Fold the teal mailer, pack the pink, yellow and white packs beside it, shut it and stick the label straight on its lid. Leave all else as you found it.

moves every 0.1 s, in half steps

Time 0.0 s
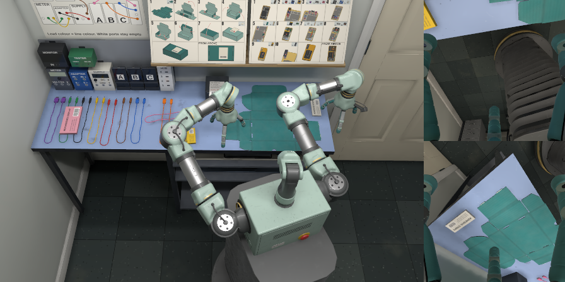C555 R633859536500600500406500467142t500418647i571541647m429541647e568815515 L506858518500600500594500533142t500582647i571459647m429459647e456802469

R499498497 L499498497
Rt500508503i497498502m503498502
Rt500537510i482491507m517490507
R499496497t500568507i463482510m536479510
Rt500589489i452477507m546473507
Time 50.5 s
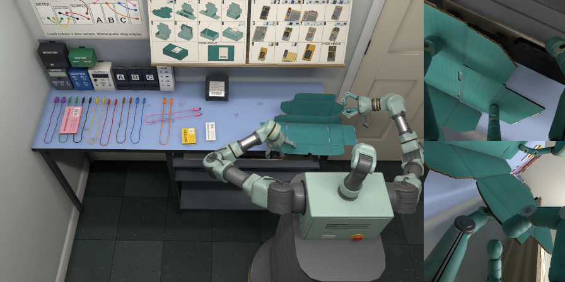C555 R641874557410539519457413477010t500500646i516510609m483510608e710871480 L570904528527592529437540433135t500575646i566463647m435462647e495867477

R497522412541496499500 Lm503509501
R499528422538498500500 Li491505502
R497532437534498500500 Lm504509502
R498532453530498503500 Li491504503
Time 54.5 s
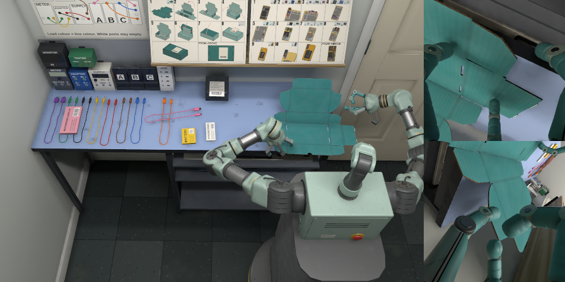C555 R652876561416551521448415498009t500500647i516510609m483510608e715863481 L569899528525593528437538432108t500562647i553469647m447469647e494863479

R484506394486532488500 L496426495501502498500t500496500i496503500m504502500
R482510381483534486500 L509428514509524480500t500494500i496503500m504502500
R481510371483536486500 L524436536517548459500i500501500m501500500
R480510369481538485500e558482429 L533446552524568443500t500496500i488507499m512507499
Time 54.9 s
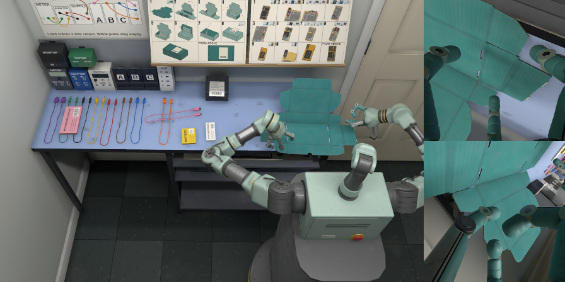C555 R650878542427560533442420518009t500500647i516510609m483510608e729863465 L571887530538588528434547442094t500556647i547473647m453473647e493860479

R477510370483540486500 L531448560527574437500t500501500i498501500m502501500
R465512384483536489500 L528450563528572436500t500498500i496502500m504503500
R450518403487530491500 L524454561527570437500i504498500m496498500
R424524430491522495500 L530472555525560445500i503498500
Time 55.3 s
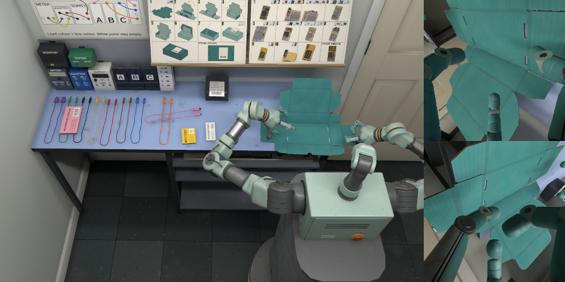C555 R646881522440568541442427537009t500500647i516510609m483510608e735861458 L577878539574566515438575477085t500554647i542476647m458476647e496866478

R400528453496514498500 L538494548521548457500
R384530467497510501500 L552524535512530473500
R379530471499510502500e390574575 L563548522
R379530471500510500500e377576568 L552544510
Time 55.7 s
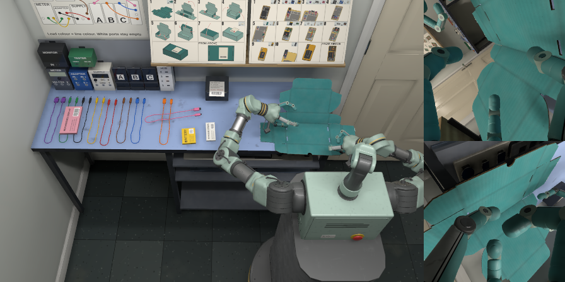C555 R626887514445570545446429545009t500500647i516510609m483510608e721871469 L586880548590544498456590501089t500553647i545474647m455474646e507870485

R377530470502508501500 L529524502502500501500
R377530470502508501500
R381532472502508501500
R414522479500508500500 L499498497
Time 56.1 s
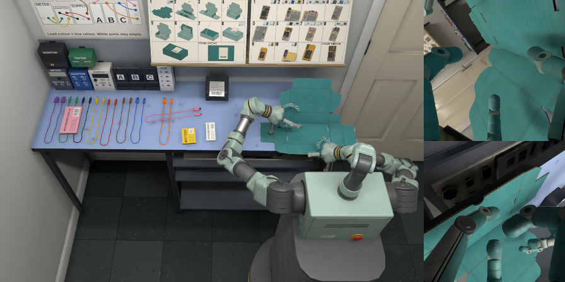C555 R604893509447570549449428547009t500500647i516510609m483510608e697884478 L590883548590544498456590501089t500553647i545474647m455474646e510871486

R455510487500504500500
hold
hold
hold
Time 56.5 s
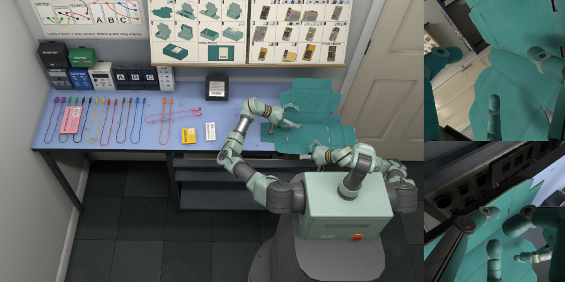C555 R598895508448570550449428548009t500500647i516510609m483510608e690887479 L590883548590544498456590501089t500553647i545474647m455474646e510871486

hold
hold
hold
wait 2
R504518502 L501516498t500502500i502499500m497498500
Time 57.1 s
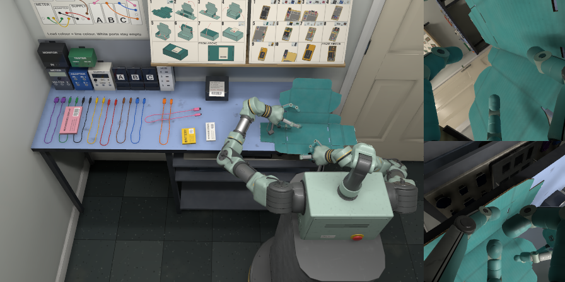C555 R598895508448570549449428548009t500500647i516510609m483510608e690887479 L590883548590544498456590501089t500553647i545474647m455474646e510871486

R502540505 L501536498
R502558508 L501550498i502499500
R501556510 L502544496
R503540515 L501528498
